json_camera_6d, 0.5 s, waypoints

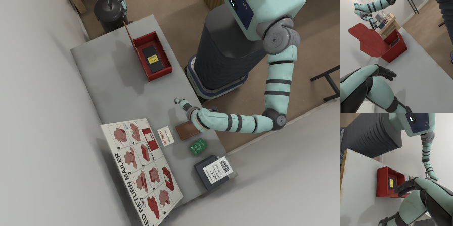R -247 -484 908, -20 51 84, 88 46 -7, 63, tips 13 2 104, 18 77 105, 3 77 105. L 71 -20 912, -1 17 98, 68 72 -12, 81, tips 13 10 103, 18 -88 105, 3 -89 105. Base. Camera 1772, 0 -18 -98
{"right": {"position": [-0.247, -0.484, 0.908], "rotation": [0.423, -0.728, 0.540, 0.884, 0.462, -0.069], "gripper": 0.063, "thumb": [0.013, 0.002, 0.104], "index": [0.018, 0.077, 0.105], "middle": [0.003, 0.077, 0.105]}, "left": {"position": [0.071, -0.020, 0.912], "rotation": [0.730, -0.672, 0.125, 0.684, 0.719, -0.122], "gripper": 0.081, "thumb": [0.013, 0.010, 0.103], "index": [0.018, -0.088, 0.105], "middle": [0.003, -0.089, 0.105]}, "base": [0.000, 0.000, 0.000]}

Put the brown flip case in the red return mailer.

{"right": {"position": [-0.247, -0.483, 0.908], "rotation": [0.423, -0.728, 0.539, 0.884, 0.462, -0.069], "gripper": 0.062, "thumb": [0.013, 0.002, 0.104], "index": [0.018, 0.077, 0.105], "middle": [0.003, 0.076, 0.105]}, "left": {"position": [0.114, 0.060, 0.925], "rotation": [0.911, -0.405, 0.072, 0.411, 0.897, -0.159], "gripper": 0.081, "thumb": [0.013, 0.010, 0.103], "index": [0.018, -0.087, 0.105], "middle": [0.003, -0.089, 0.105]}, "base": [0.000, 0.000, 0.000]}
